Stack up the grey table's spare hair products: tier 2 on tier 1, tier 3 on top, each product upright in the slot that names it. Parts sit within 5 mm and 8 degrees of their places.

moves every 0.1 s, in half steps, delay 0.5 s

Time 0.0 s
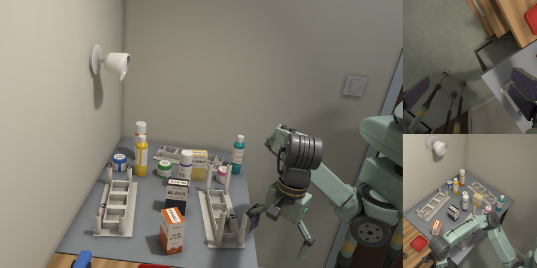C526 R560645411498600500421498561120e576620493

hold
R498500501
R494500500497502503500
R484502502494504507500
R472504506491506510500
R460504508487508516500e509506535
R450500510482510522500e515504546
R440496516478512527500e518506553
R429490522476514533500e521512561
R421482530474514538500e528514569
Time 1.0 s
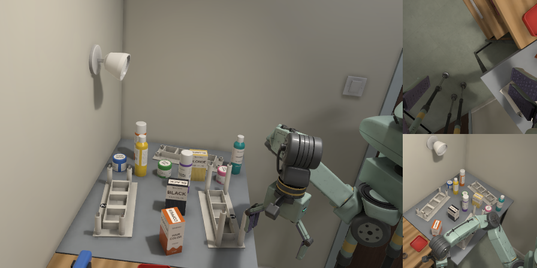C526 R559645411496600498422498562120e576620494

R418470537473514542500e534516575
R417458546471512549500e542516578
R420444554471510554500e551518584
R428428563473508559500e559520584
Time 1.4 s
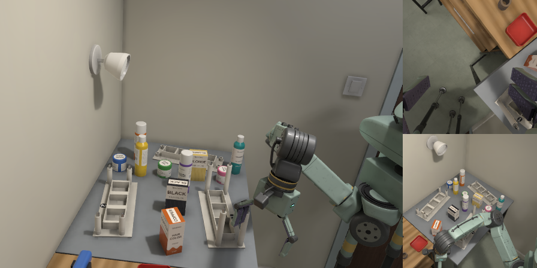C526 R547646414478596485428494569120e580622505

R442414569477506564500e568522584
R460402575480502567500e578522582
R473396576482500571500e587522578
R482404571481500569500e588522569
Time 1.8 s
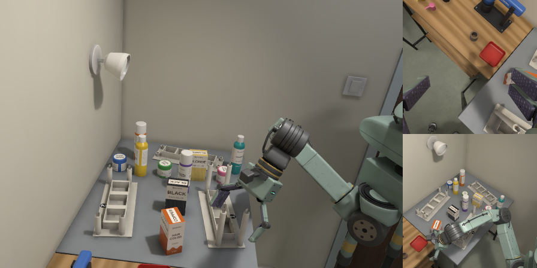C526 R530639422448580471438487577120e588626521

R486432552477496558500e580520553
R484468532476490543500e566514539
R486504514476482528500e556510530
R495532504479474518500e550510524
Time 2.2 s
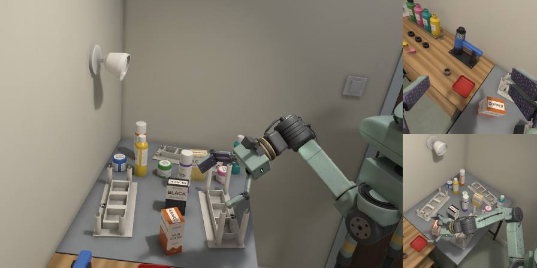C526 R519620436418543463449474582120e604630538

R508554499485468510500e549512522
R524574495490464502500e549512522
R537590495495462493500e548508518
R546598498501464485500
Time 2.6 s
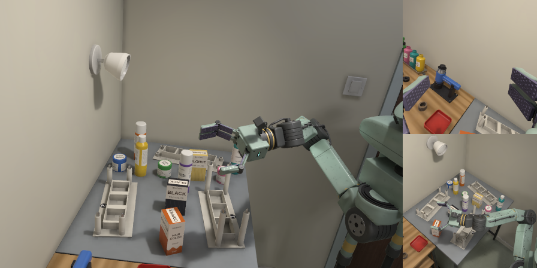C526 R516608446411504456457469585120e618632547

R549602501502466478500
R546588504503470473500e536498506
R533564509503478473500e526492501
R517538511502486476500e515488499
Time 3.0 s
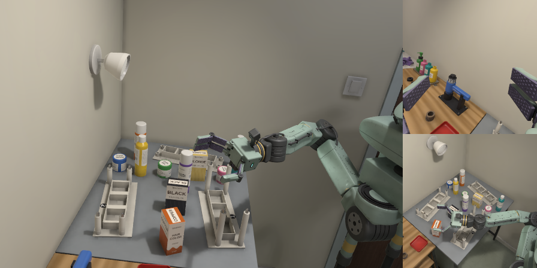C526 R519620446423495437440475576120e628635551

R504514511499494481500e507488497
R496500508499498485500e501492497
R494494507498500488500
R493490505497500493500
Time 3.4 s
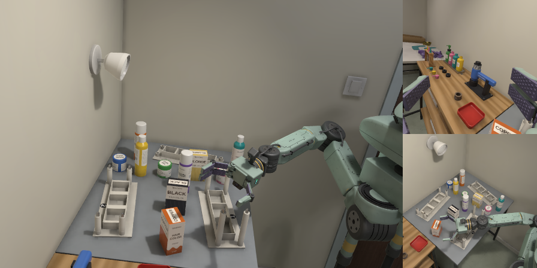C526 R527638446438504422423484561120e634636553

R493492505498502494500e499494498
R496494501499502496500e497498499
R498496501
hold
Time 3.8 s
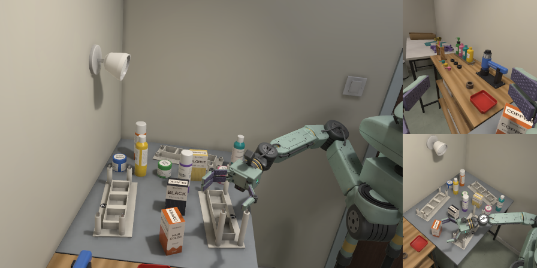C526 R529643448444513418417496556120e636634553

hold
hold
hold
Re495514504
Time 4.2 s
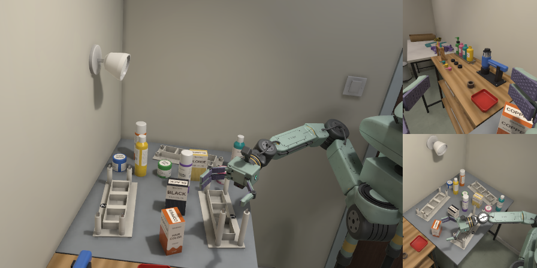C526 R528641449444514419418500557120e636633552

Re494522507
Re494522507
hold
R500500500
hold
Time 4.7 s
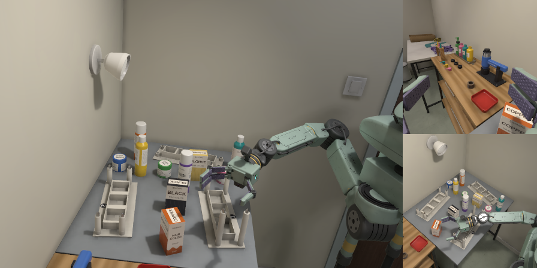C526 R528641449444514419418500557120e636634553

hold
B501501499
B505505493
B513512484
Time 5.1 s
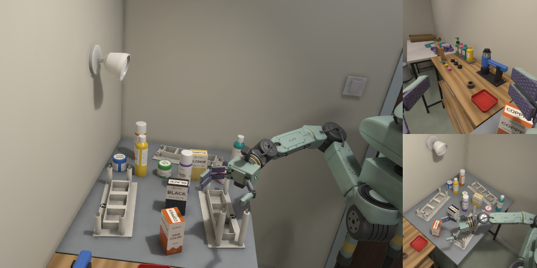C526 R528641449444514419418500557120e635637553

B522521474
B530528465
B536533458
B540536453
B543538450
B544539448
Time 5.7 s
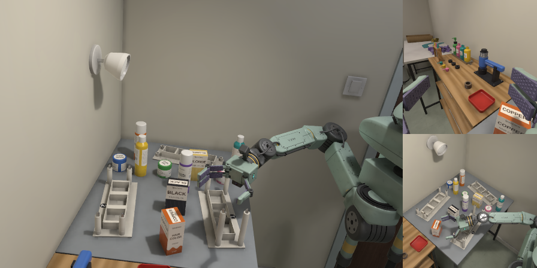C526 R525641451441514420420500559120e635637552

B542537450
B538534454
B532528462
B524522471
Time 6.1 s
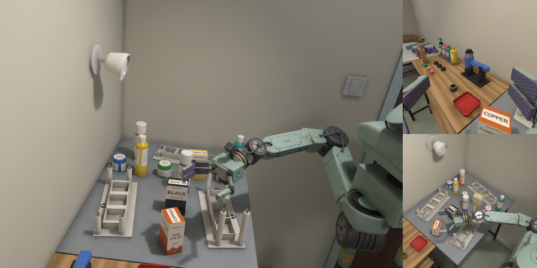C526 R512641455432514428427500569120e633637543

B516515480
B508508490
hold
hold
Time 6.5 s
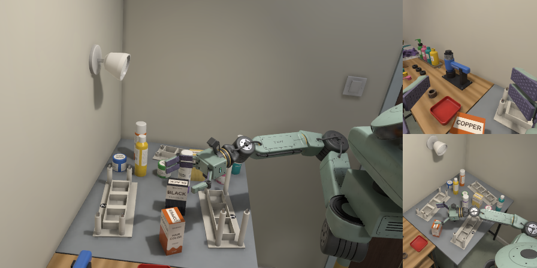C526 R497641462423514438438500578120e630637532

hold
Re498510504
Re494522508
Re493530511
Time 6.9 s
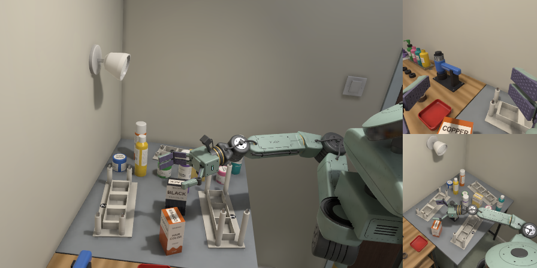C526 R492641465420514442442500581120e628637528

Re492536512
Re490542513
Re490544513
Re486544512
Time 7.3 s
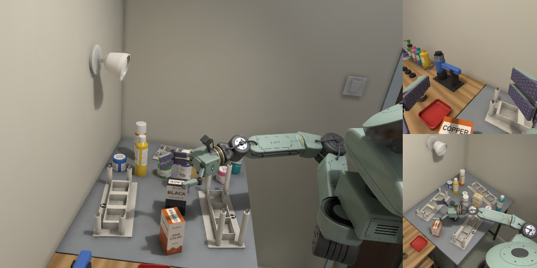C526 R492641465420514442442500581120e628638528

Re483548511
Re481554511
R500500500e476558509
Re474568509
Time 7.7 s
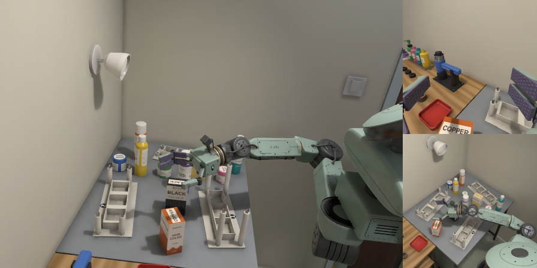C526 R492641465420514442442500581120e626645531

Re470576507
Re460582502
Re456584498
Re450592493
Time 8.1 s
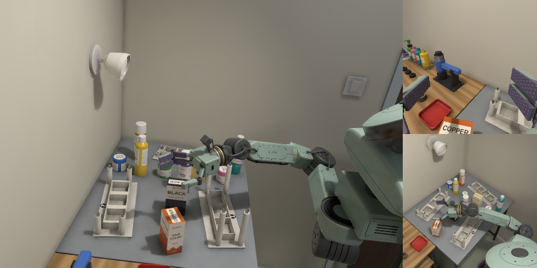C526 R492641465420514442442500581120e622658534

Re447590487
R503502500500500500478e441590479
R521498509e472566482
R547498515e518538490
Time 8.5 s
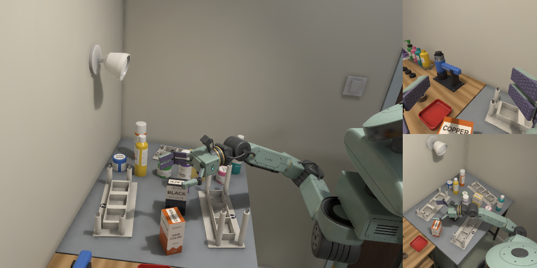C526 R492641465420514442442500581120e614675534

R567500514505502493500e552500503
R575508508511504483500
R561518498518506475500
R540528495521506469500
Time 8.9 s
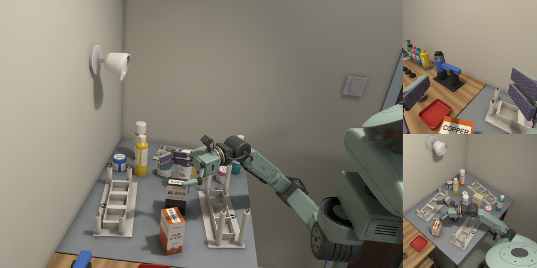C526 R494641466420514442442500581116e605692531

R516538491521508466500
R501542489520508465500
R491544486522508464500
R487542488520508465500
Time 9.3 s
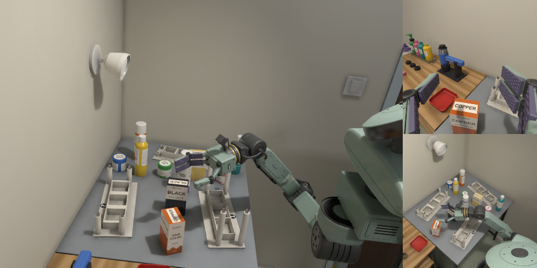C526 R507643468420526446444500583098e616688532

R483542489520508465500
R483540489520508465500
R483540489520508465500
R483538489517508465500
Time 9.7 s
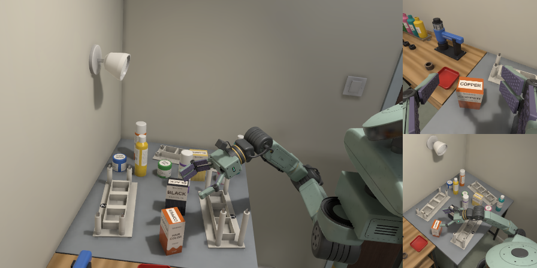C526 R509650466425549455449500586098e617675534

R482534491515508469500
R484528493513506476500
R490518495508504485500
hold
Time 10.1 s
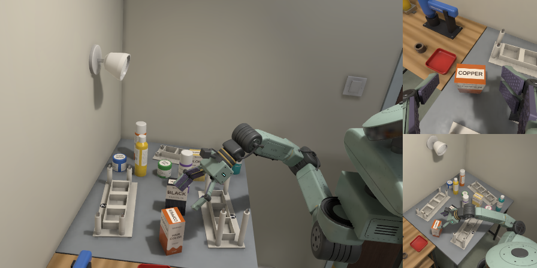C526 R506658464438572467454500589098e610656534

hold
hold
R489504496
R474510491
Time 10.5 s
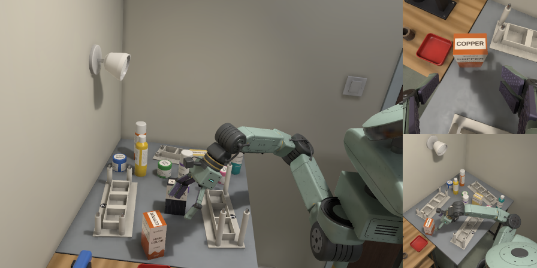C526 R502665462453586478458500591098e599643530

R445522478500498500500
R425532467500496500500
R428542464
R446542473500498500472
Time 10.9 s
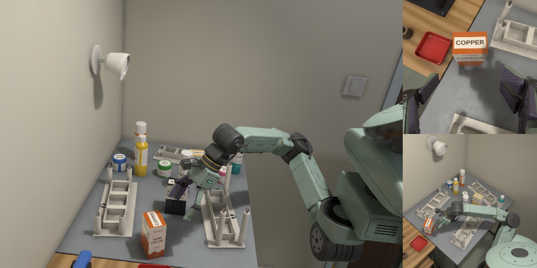C526 R502665462454586479459500591098e597641529

R470532486
R486520493
R496510498
hold
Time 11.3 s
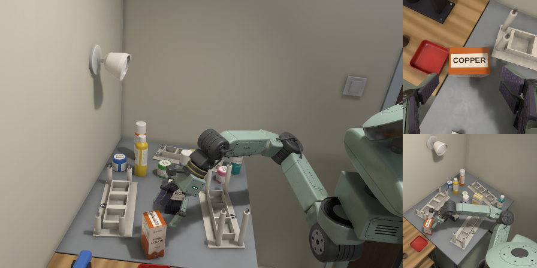C526 R489672456455587478457500590098e584641525

hold
hold
R508478504
R519454510
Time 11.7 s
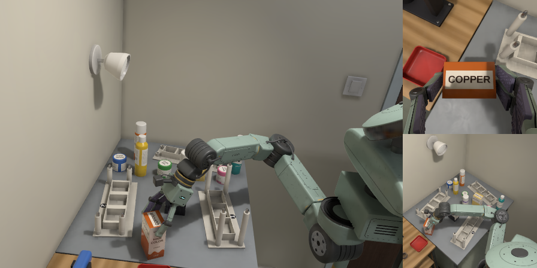C526 R485677454455587478456501590079e580643524

R541436523
R559438536
R571444550500504500500
R576452562500510500500
R575462570500514500500
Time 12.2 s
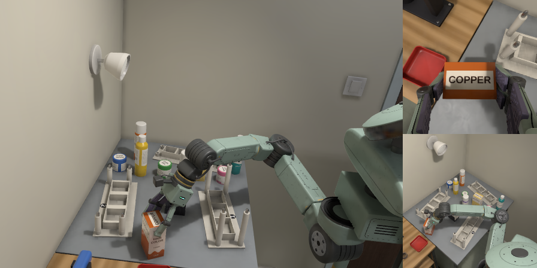C526 R485676455455587478456501590071e581642525

R574468576499516498500
R577476573499518498500
R584486565500518497500
R591500546502518499500
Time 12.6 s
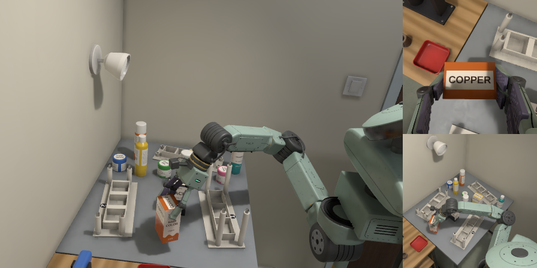C526 R498662463454586479458500591071e596639528

R598512527500518500500
R599522508500516500500
R592530498499516498500
R566536494500514497500
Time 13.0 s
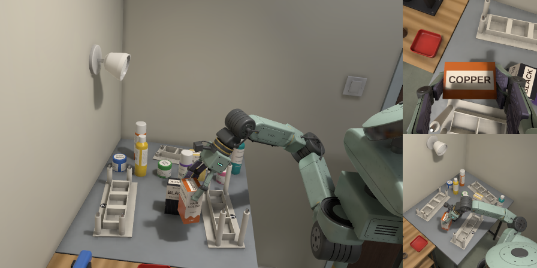C526 R514656478452586484469501595071e616641531

R536536496
R514524498499504498500
hold
hold
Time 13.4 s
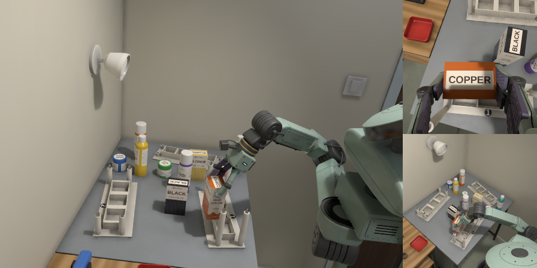C526 R533659482450586490481500598071e636647529

hold
R500506497
R499514496
R500522497503500500500
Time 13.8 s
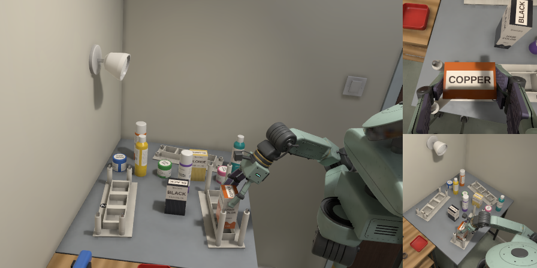C526 R540665482451587493486500599071e641650528

R500528500
R500532500500500500500
R500536500
R500528500
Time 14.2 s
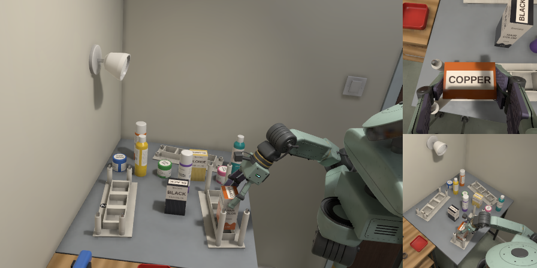C526 R540666481451587493487500599071e641651529

R500518500
hold
R500502500
hold
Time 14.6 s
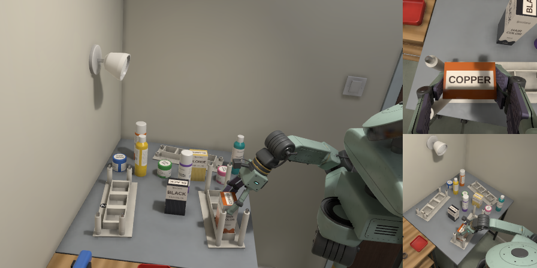C526 R540673481451587493487500599071e642654529

hold
R500502500500500500512
hold
hold
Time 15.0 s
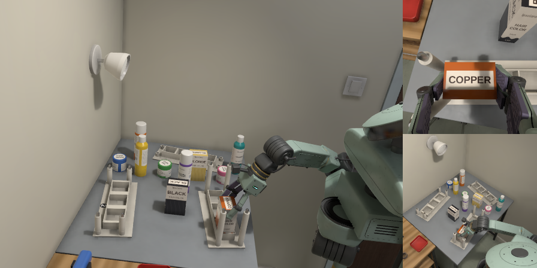C526 R540675481451587493487500599071e643655529

hold
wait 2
R501482502
R500454506
R496426517500500500493
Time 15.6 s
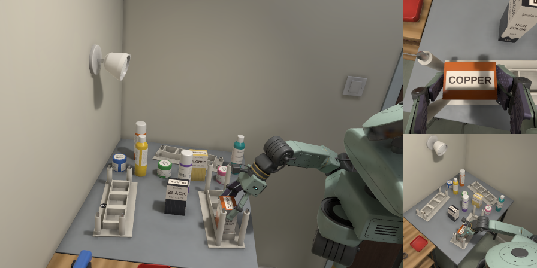C526 R540676481451587493487500599083e643656529

R490412535
R485416557
R480436579
R476460596
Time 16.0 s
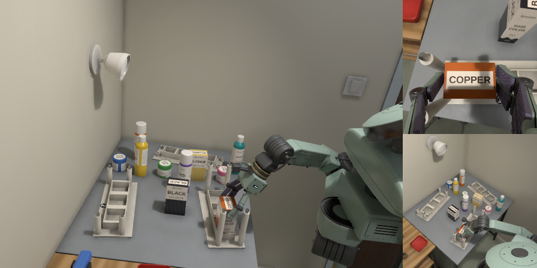C526 R540673481451587493487500599083e643655529

R472482610500502503500
R472498615501502504500
R474506618501504507500
R477508622501504507500
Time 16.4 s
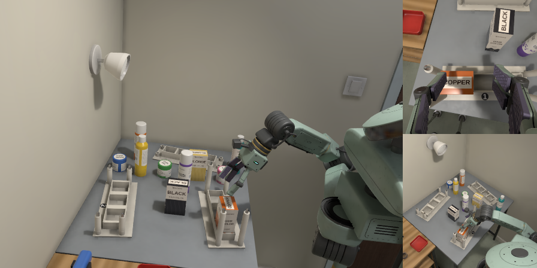C526 R538656490451587493487500599076e640648528

R478508620501504507500
R480510619502504506500
R477514619502504506500
R474522618501504507500
